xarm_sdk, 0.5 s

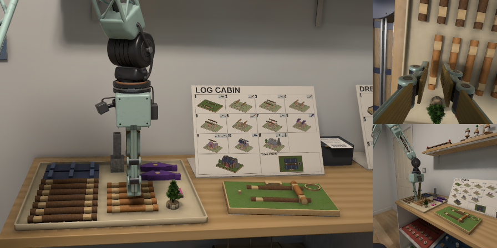R 470 -355 901, 0 -2 -100, 100 -1 0, 26. Base. Camera -664 -278 1355, 95 -17 -25, -17 -98 3
arm.set_servo_cartesian([469.8, -354.9, 901.1, 179.9, 1.2, 89.2])
arm.set_gripper_position(127)
base.move(0.0, 0.0, 0.0)

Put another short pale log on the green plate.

arm.set_servo_cartesian([469.2, -352.4, 891.9, 180.0, 0.2, 89.3])
base.move(0.0, -0.1, 0.0)
